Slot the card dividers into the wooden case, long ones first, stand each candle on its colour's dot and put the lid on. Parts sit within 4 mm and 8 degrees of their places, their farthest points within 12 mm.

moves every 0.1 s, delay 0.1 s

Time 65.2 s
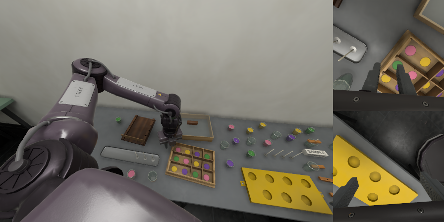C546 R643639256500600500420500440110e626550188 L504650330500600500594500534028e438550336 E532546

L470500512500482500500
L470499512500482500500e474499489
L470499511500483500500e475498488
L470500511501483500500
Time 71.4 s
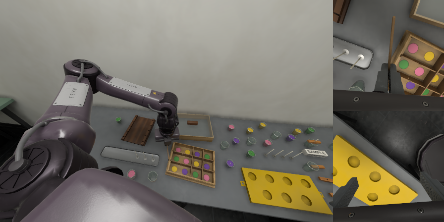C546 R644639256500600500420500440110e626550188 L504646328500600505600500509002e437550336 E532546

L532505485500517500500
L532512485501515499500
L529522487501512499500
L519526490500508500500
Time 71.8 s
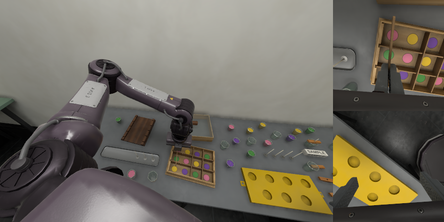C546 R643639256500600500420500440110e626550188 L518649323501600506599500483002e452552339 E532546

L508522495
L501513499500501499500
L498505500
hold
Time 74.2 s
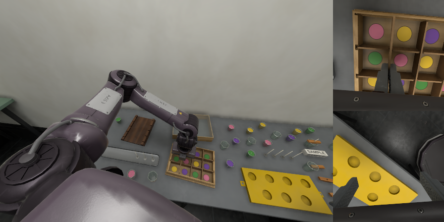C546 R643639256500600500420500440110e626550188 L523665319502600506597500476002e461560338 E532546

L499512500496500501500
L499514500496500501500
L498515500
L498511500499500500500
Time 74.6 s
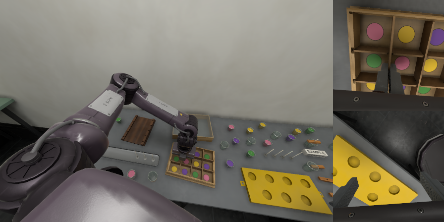C546 R643639256500600500420500440110e626550188 L523670320500600501597500476002e462563338 E532546

L498507500
L499504499
hold
hold
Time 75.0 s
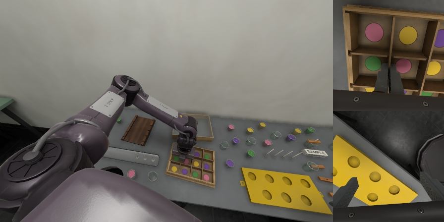C546 R643639256500600500420500440110e626550188 L523672320500600501597500476002e463564338 E532546

L499501499500500500540
L499501499500500500540
L499501500500500500540
L499501500499500500540
L499500500500500499540
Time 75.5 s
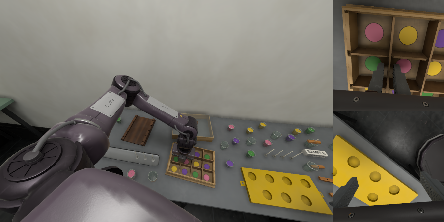C546 R643639256500600500420500440110e626550188 L523673320499600500597501476023e463564337 E532546

L499499500500500499528
L498499499500500500500
hold
hold
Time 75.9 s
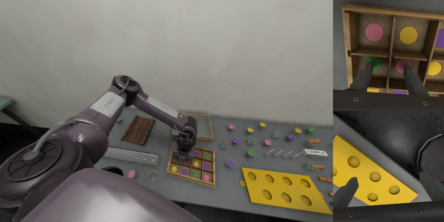C546 R643639256500600500420500440110e626550188 L523673319500600500597500476058e462565337 E532546

hold
L499495500
L499488500
L498479500
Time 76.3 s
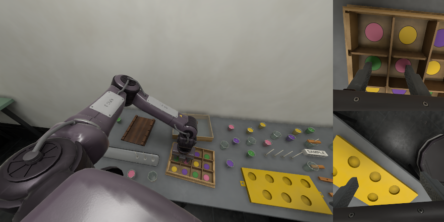C546 R643639256500600500420500440110e625550188 L523671320500600500597500476058e462564337 E532546

L495470501e493482503
L487469507500499500500e484480503
L474476516500498500500e469483502
L463486523500497500500e460489499
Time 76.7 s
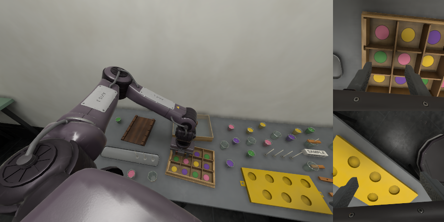C546 R643639256500600500420500440110e625550188 L519659322500600501597500477058e457557339 E532546

L457494527500495500500e456492496
L454498528500492500500
L454499528499490500500
L455499528500489500500
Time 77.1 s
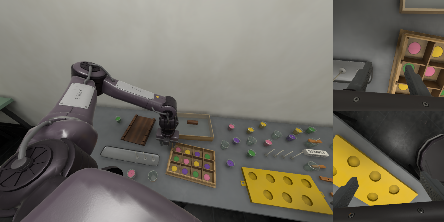C546 R643638256500600500420500440110e626550188 L501656334500600500599500487058e438552336 E532546

L455500528500489501500
L455500528500489501500e469498485
L455500528500488500500e471497484
L455500528500488500500e474498484
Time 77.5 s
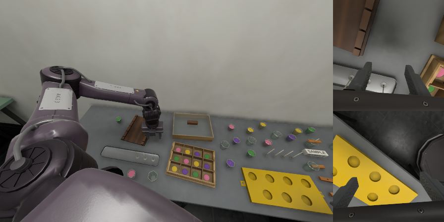C546 R644639256500600500420500440110e626550188 L481656347500600500600500504058e420552329 E532546

L454500528500488500500e478500485
L455500528500488500500
L456500528501489500500
L456499528501489500500
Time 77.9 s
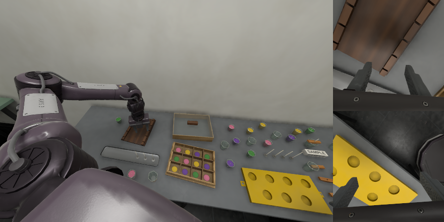C546 R644639256500600500420500440110e626550188 L461657359500600499597500523058e409552321 E532546

L455499528500488500500
L455499528500488500500
L456500528500489501500
L456500528500490501500
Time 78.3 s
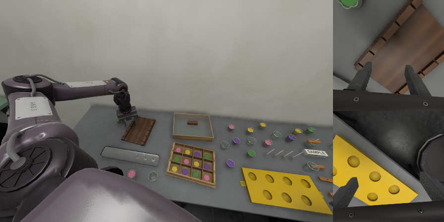C546 R644639256500600500420500440110e626550188 L441657372501600500592500540058e404553317 E532546

L456500528500492500500
L457503527501494500500e511499510
L460508525501496500500
L469511519501497501500
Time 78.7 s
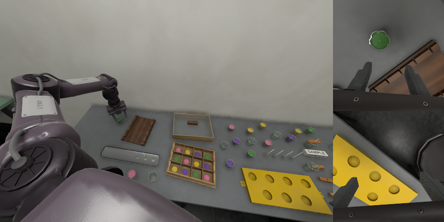C546 R644639256500600500420500440110e626550188 L421658384501600499587500550058e407553319 E532546

L482513510
L493510503
L498504500
L500500498500500500500
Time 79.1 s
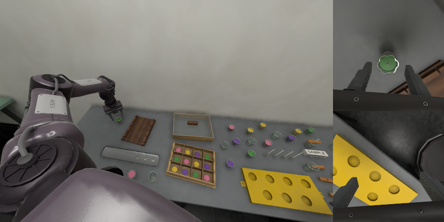C546 R644639256500600500420500440110e626550188 L414664389500600500586500552058e412556323 E532546

hold
hold
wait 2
L501498498
hold
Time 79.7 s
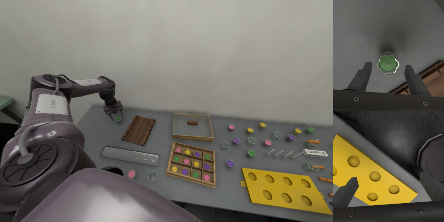C546 R644639256500600500420500440110e626550188 L414664389500600499586500552058e413556324 E532546

hold
hold
L499504499
L498509500501500500500
L498511500
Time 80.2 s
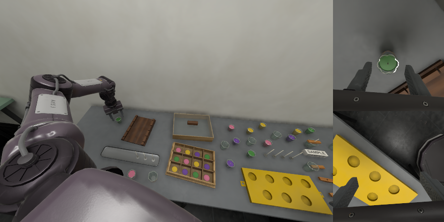C546 R644639256500600500420500440110e626550188 L414664389500600499586500552058e413556324 E532546

L499511499
L500507499
hold
hold
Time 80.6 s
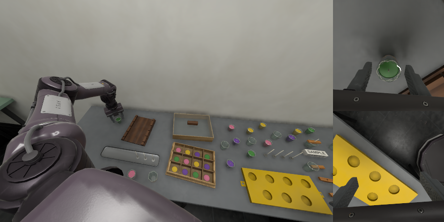C546 R644639256500600500420500440110e626550188 L414669389500600500586500552058e415559325 E532546

L500498498500500500477
hold
hold
hold
hold
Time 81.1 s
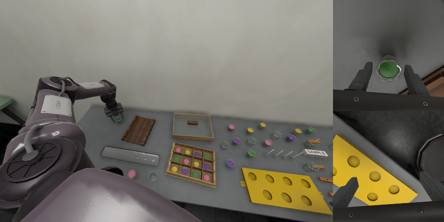C546 R644639256500600500420500440110e626550188 L414669389500600500586500552049e414559325 E532546

hold
L500498499
L500491499500500500495
L500482499
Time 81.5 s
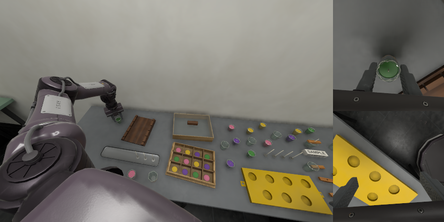C546 R644639256500600500420500440110e626550188 L414668389500600500586500552040e414558325 E532546

L502467497
L505455495
L512452490
L521457484
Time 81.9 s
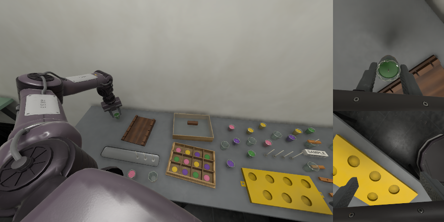C546 R644639256500600500420500440110e626550188 L415653388500600500586500552040e409553321 E532546

L531469478
L539482472
L544492470
L545497469
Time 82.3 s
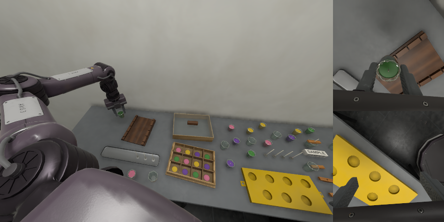C546 R644639256500600500420500440110e626550188 L430642378500600500586500552040e402551314 E532546

L544499468
L544499469
L544500469
L544500469
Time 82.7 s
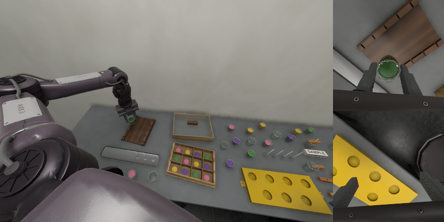C546 R644639256500600500420500440110e626550188 L450641365500600500586500552040e401551314 E532546

L544499469
L544499469
L544500469
L544500469
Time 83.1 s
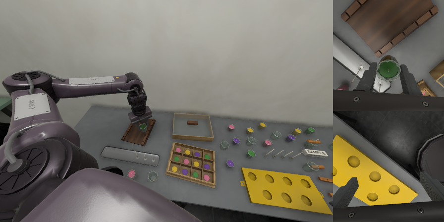C546 R644639256500600500420500440110e626550188 L470641352500600500586500552040e406551319 E532546

L543499470
Re501500502 L543499470e538484523
L543499469e544482523
L543499470
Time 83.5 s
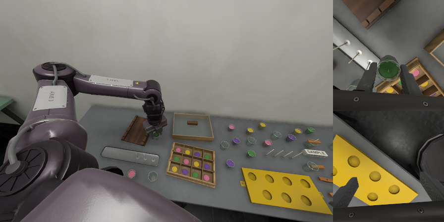C546 R644639256500600500420500440110e626550188 L490642338500600500586500552040e420549328 E532546

L543501469
L542503470
L537512474
L530520479e541509507
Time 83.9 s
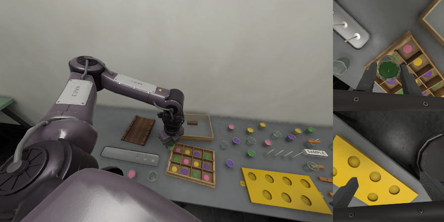C546 R643639256500600500420500440110e626550188 L509643325500600500586500552040e439548337 E532546

L517521487
L506517495
L499509499
L498502500
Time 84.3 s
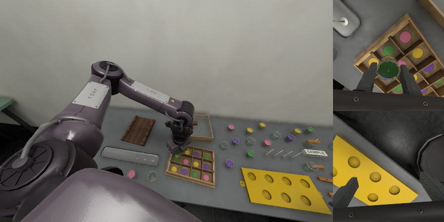C546 R643640256500600500420500440110e625550188 L516652321500600500586500552040e451552339 E532546

hold
hold
hold
hold
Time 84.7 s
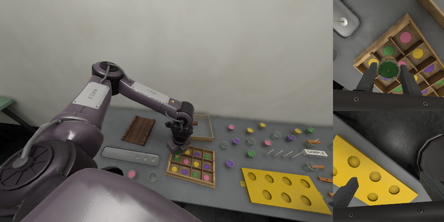C546 R643640256500600500420500440110e626550188 L517652321500600500586500552040e452553339 E532546

L498499500
L497499501
hold
hold
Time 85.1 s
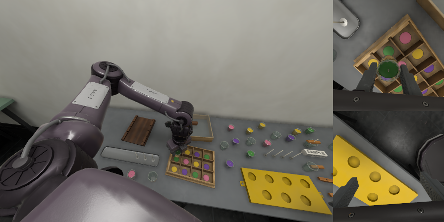C546 R643640256500600500420500440110e626550188 L516652321500600500586500552040e451553339 E532546

hold
L499508499
L500517499
L499527499
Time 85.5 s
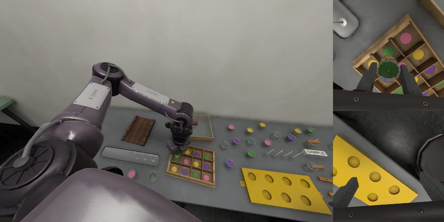C546 R643640256500600500420500440110e626550188 L516655321500600500586500552040e452553339 E532546

L499533500501500500500
L499526500
L498515500
L498506500
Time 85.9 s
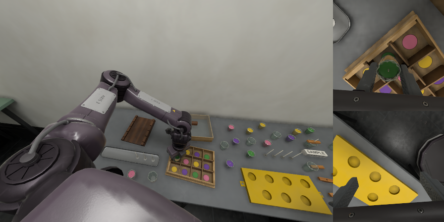C546 R643640256500600500420500440110e626550188 L516667321499600501586500552040e455560338 E532546

hold
hold
hold
R499499500500500500460 L499501499500500500518
R498499500500500500460
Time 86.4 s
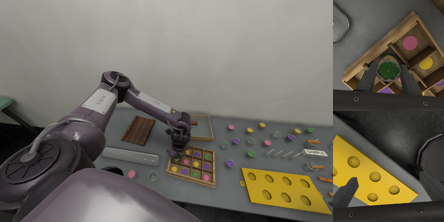C546 R643640256500600500420500440110e626550188 L516668321499600501586500551040e455561338 E532546

R498499500500500500460
hold
hold
R499499499500500500460
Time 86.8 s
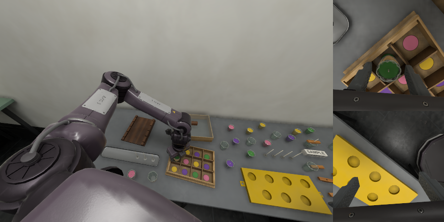C546 R643640257500600500420500440099e626550188 L516668321499600501586500551058e455561338 E532546

R499499499500500500473
hold
hold
hold
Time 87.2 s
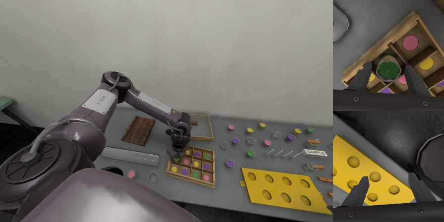C546 R643640256500600500420500440061e626550188 L516668321499600501586500551058e455561338 E532546

R498499500
R496501505500502499500 L498493500
R494504510500505499500 L498484500
R492505513500510500500 L497474501500503499500e495485501
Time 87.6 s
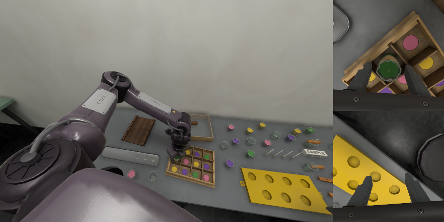C546 R643640257500600500419500441058e626550189 L516667321499600501586500551058e455561338 E532546

R492505513500514500500 L496469504500507500500e492480502
R493505512500517500500 L493475506499511500500e492482500
R494505511500518500500 L492484508499515500500e490488500
R493505511500518500500 L491491509500517500500e492494500
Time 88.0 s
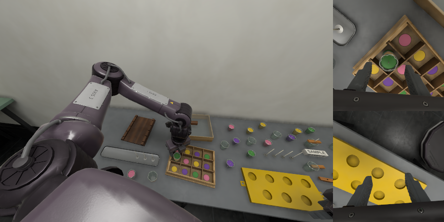C546 R640642263500600499409500458058e627551194 L515655323500600501590500543058e451552338 E532546

R493504512501518500500 L492494508500518500500e494495499
R493504512501517500500e501501514 L492496507500518500500e494494499
R493505510500517500500 L492496507500517500500
R494504511500518500500 L493497508500517500500
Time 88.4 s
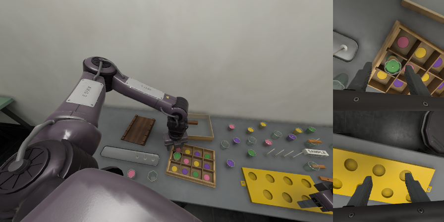C546 R638645268500600500401500485058e627551199 L512651326500600500599500516058e447549338 E532546

R494506511500518500500 L493499507500517500500
R494505513500517500500 L493498507500517499500
R492506512500516500500 L492498507500517499500
R493505512500511499500 L492499507500517500500
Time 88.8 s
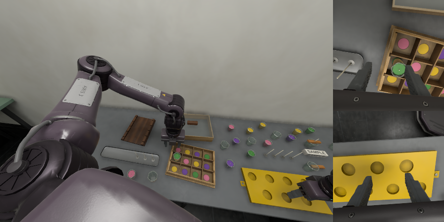C546 R636648274500600500401500512058e627553205 L509651330501600500599499490058e443548337 E532546

R494504511500506499500 L492499507500517500500
R496502506 L493499507500517500500
R498500501 L493499507500517500500
L493499507500517500500e498494499
